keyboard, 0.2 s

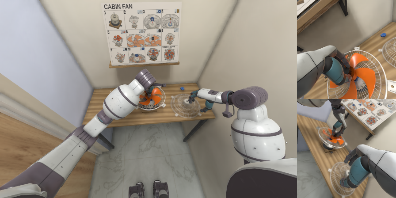R 304 505 357, -1 99 14, -57 -12 81, 60, tips 21 18 153, 34 98 154, 9 99 155. L 4 551 502, -1 100 0, 1 0 -100, 24, tips 22 -34 154, 34 -79 155, 9 -80 154. Base. Head -5 51. Camera 732, 0 78 63, 100 0 0

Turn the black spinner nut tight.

L> e7 x8 thumb 1 -9 -2 index -1 4 -1 middle 0 1 -1
